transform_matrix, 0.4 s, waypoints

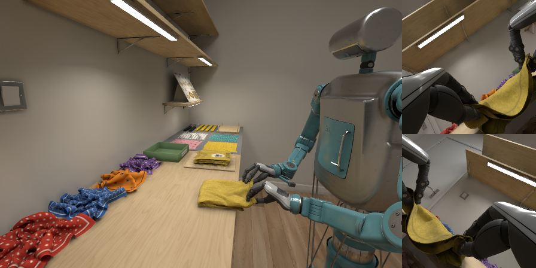R 430 -72 822, 76 30 -58, 55 17 82, 1, tips 15 35 126, 20 50 125, 4 52 126. L 431 71 822, 76 -29 -58, -55 17 -82, 0, tips 15 -37 126, 21 -51 126, 4 -51 126. Base. Camera 549 762 1220, 10 -97 -22, -99 -11 1
right matrix: -0.346 0.550 0.760 0.430 0.938 0.175 0.300 -0.072 0.032 0.817 -0.576 0.822; gripper: 0.001; thumb: 0.015 0.035 0.126; index: 0.020 0.050 0.125; middle: 0.004 0.052 0.126
left matrix: -0.340 -0.550 0.763 0.431 -0.940 0.172 -0.294 0.071 0.031 -0.817 -0.575 0.822; gripper: 0.000; thumb: 0.015 -0.037 0.126; index: 0.021 -0.051 0.126; middle: 0.004 -0.051 0.126
base: 0.000 0.000 0.000

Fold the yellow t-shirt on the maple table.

right matrix: -0.349 0.554 0.756 0.431 0.936 0.177 0.303 -0.072 0.034 0.814 -0.580 0.831; gripper: 0.000; thumb: 0.017 0.058 0.118; index: 0.019 0.038 0.120; middle: 0.004 0.047 0.123
left matrix: -0.339 -0.572 0.747 0.432 -0.940 0.172 -0.295 0.072 0.040 -0.802 -0.596 0.831; thumb: 0.017 -0.059 0.118; index: 0.020 -0.037 0.121; middle: 0.004 -0.044 0.123
base: 0.000 0.001 -0.001
